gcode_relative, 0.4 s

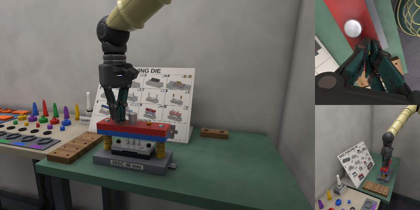R 563 -263 944, -1 0 -100, -61 79 1, 4. Base. Camera 21 -428 1114, 97 8 -24, 8 -100 0

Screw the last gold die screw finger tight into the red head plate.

G91 G1 X-0.2 Y-0.4 Z-0.1 A-0.2 B0.0 C-18.1 S0.0
